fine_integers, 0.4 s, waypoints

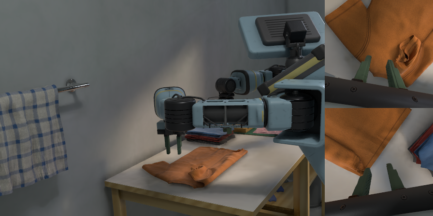R 501 -188 849, 0 1 -100, 74 -67 0, 35. L 573 158 845, 0 0 -100, -96 -28 0, 34. Base. Camera -208 1328 1280, 56 -81 -18, -82 -56 -7
50128,-18841,84904,-28663,-12712,-56,3455,57311,15787,84462,25126,-18846,-36,3407,0,0,0

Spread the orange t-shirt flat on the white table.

48654,-18176,84111,-26899,-16095,-42,3455,55420,15379,83685,26734,-16493,-23,3407,0,1,0
